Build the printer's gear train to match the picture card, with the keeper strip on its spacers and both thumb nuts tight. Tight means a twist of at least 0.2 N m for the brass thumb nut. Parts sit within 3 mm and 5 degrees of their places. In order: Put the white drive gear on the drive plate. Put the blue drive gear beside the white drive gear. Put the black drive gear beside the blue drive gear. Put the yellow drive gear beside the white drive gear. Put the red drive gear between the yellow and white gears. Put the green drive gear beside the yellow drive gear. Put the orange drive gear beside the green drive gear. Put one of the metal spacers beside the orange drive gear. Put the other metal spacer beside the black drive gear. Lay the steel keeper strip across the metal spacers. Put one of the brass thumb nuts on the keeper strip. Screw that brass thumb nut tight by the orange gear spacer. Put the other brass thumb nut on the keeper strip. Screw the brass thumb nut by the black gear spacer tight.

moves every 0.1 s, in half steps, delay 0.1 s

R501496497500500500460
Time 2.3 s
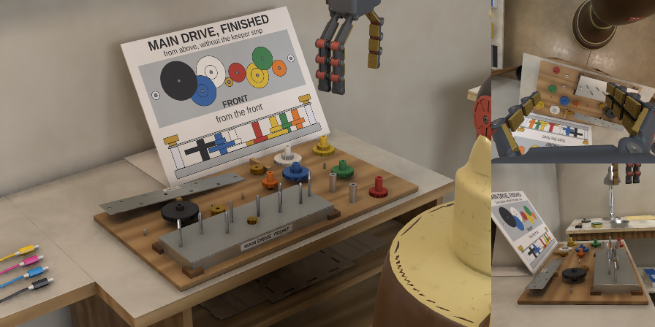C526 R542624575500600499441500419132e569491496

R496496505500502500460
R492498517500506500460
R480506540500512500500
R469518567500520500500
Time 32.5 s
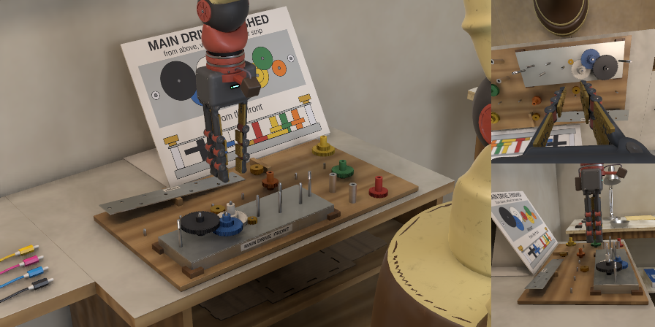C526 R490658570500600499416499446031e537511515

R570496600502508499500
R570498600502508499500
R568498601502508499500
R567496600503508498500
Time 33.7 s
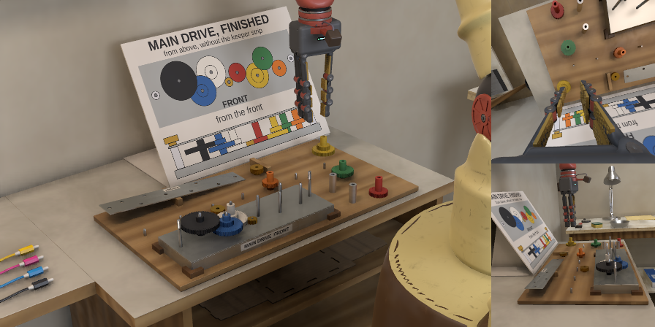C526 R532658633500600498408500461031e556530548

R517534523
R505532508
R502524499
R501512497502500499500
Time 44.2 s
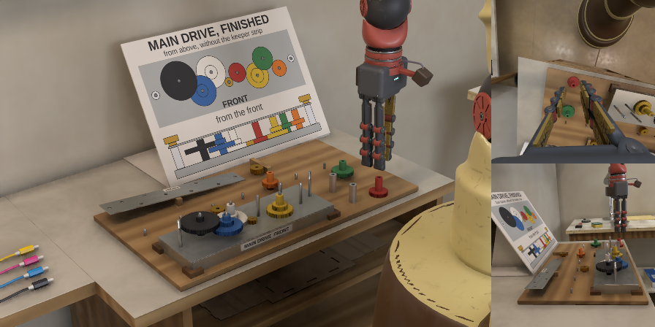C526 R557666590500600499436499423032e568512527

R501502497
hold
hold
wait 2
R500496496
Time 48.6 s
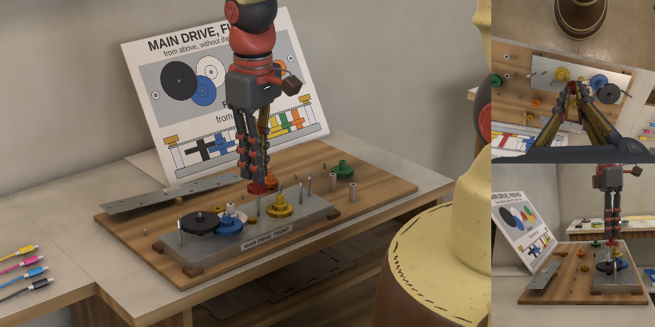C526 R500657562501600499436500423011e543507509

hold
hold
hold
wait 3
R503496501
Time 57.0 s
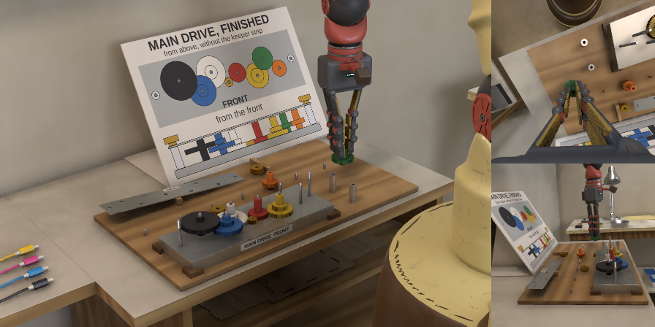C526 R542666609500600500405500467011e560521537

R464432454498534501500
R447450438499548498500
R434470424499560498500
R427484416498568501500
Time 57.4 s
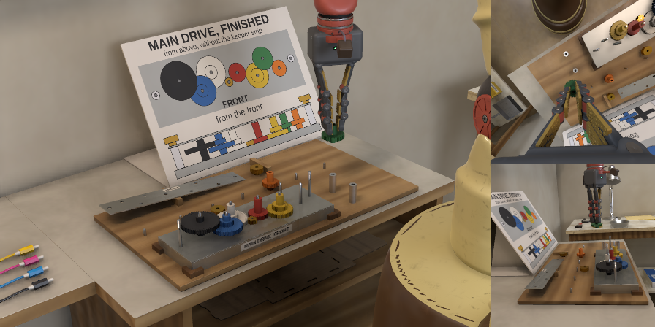C526 R535652601500600500400500490011e559511526

R427494413499570503500
R430496414498570501500
R438498423498562501500
R447498434498552501500
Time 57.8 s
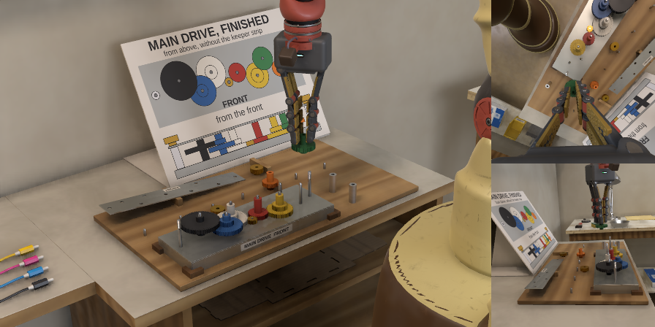C526 R520651583501600500408501538011e553507516

R460504452499538503500
R473512468499526503500
R488522484498514501500
R496528493498506501500
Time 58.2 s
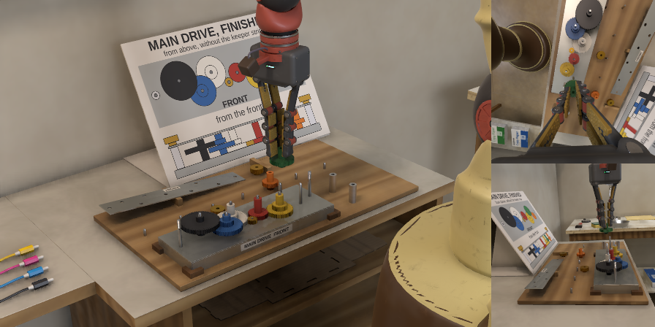C526 R511652573501600500423500564011e549506512

R501524497
R502514499
R502502499
hold
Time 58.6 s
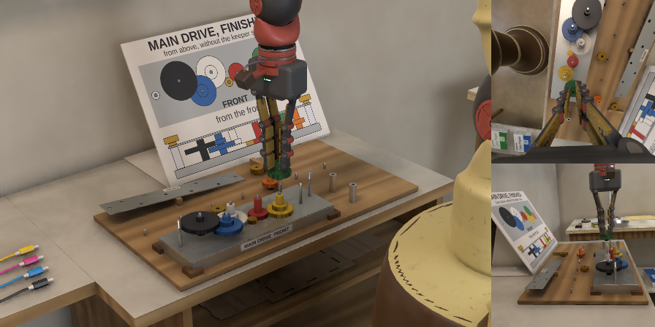C526 R510657572500600499425501566011e547508514

hold
R501500497
R501504497
R502506499
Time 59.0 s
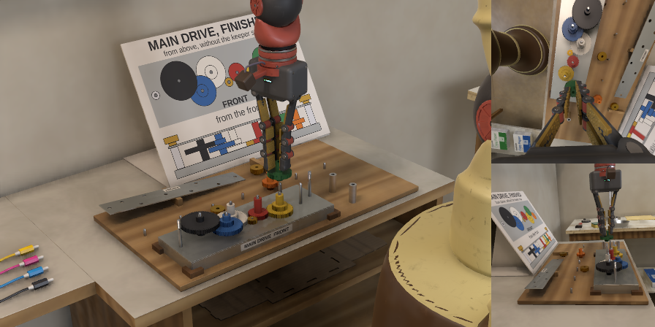C526 R510658572500600499425501566011e547509514

R502508499
R502508499
R501508497
R501504497
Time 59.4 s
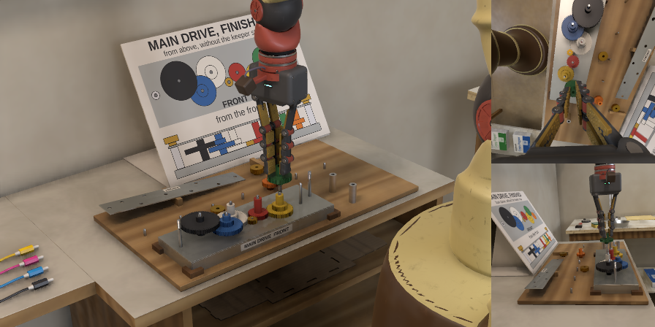C526 R510660572500600499425501566011e547510515

hold
hold
hold
R501506497
R501516497
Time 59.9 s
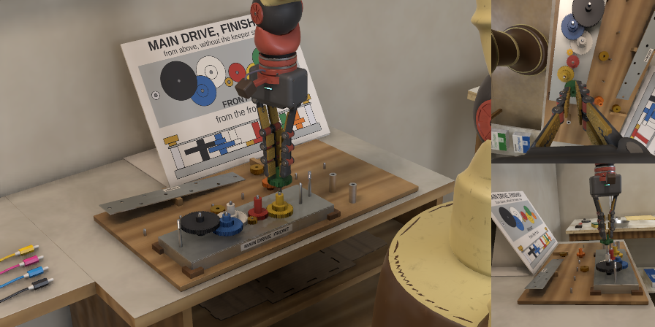C526 R510661572500600499425501566011e546510516

R501526497
R501530497
R501528497
R501520497
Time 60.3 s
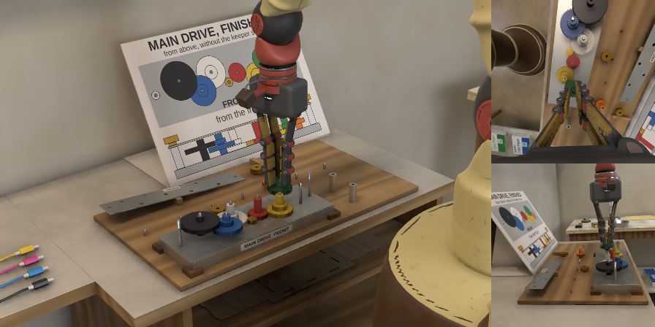C526 R510666572500600499425501566011e545513518

R501510497
R499504498
hold
hold
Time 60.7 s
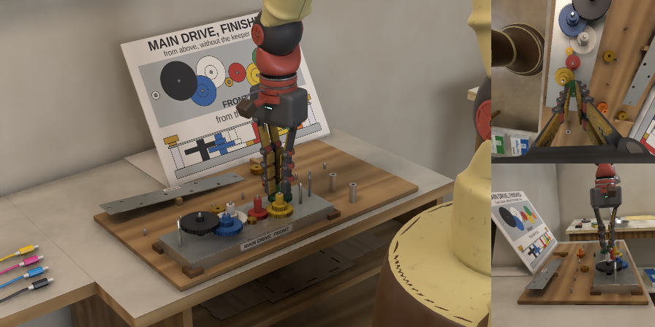C526 R510669572500600499425501566011e544515520

R501500497500500500510
hold
hold
hold
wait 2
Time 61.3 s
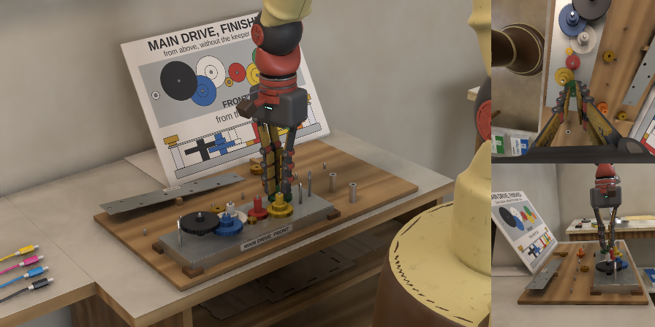C526 R510670572500600499425501566014e543515520

hold
hold
R502490499
R502478499
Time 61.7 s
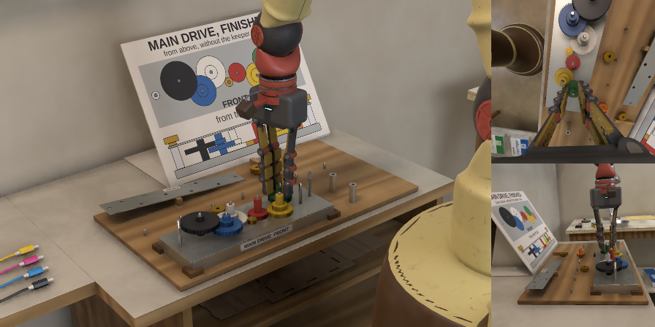C526 R510670572500600499425501566021e543515520

R502462499500500500510
R501444497
R500442500500492500500
R499456506500478500500
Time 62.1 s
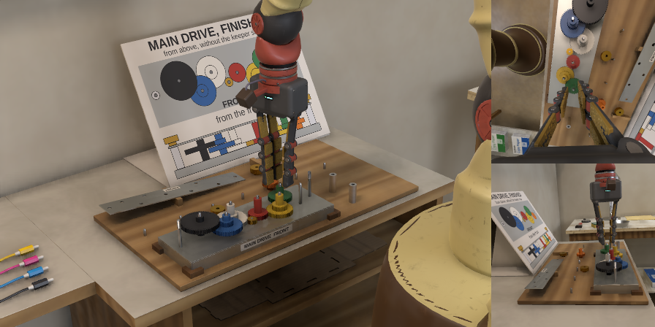C526 R510663572500600499425501566021e546511517

R500476514500458500500
R495490526500436500500
R495496534500420500500
R496496535500408500500
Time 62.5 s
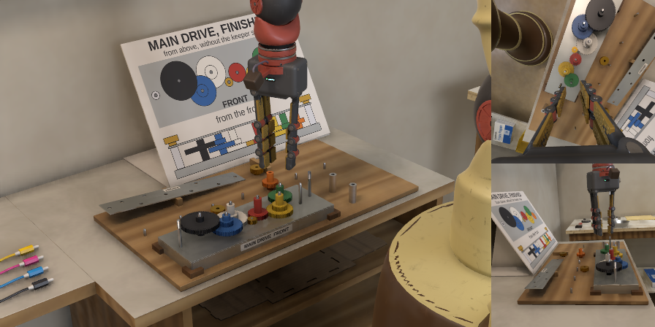C526 R510657575500600499409500542031e547510516

R497496537502402499500
R496496535502400499500
R494496536501402502500
R494496536501402502500
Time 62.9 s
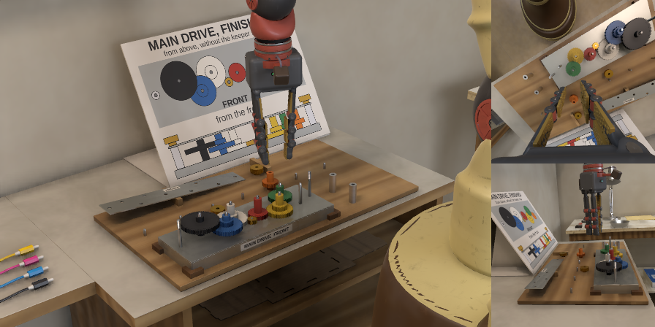C526 R509657584501600499403501474031e546512520

R496496538500400500500
R496496538502400499500
R496498535503406501500
R496498531501414502500
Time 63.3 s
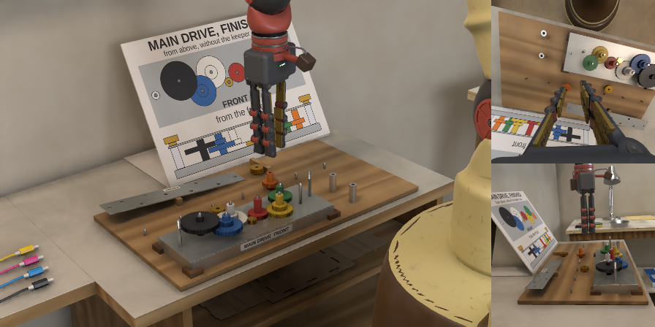C526 R508657592500600499444499417031e545515525

R496504524500428500500
R497518518502446499500
R497532511502464499500
R499536503501482502500
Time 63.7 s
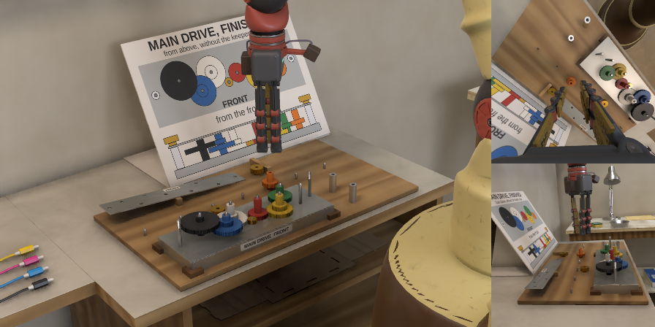C526 R507659598500600499493499400031e544519529

R500528500501494502500
R501518497
R499508498
hold
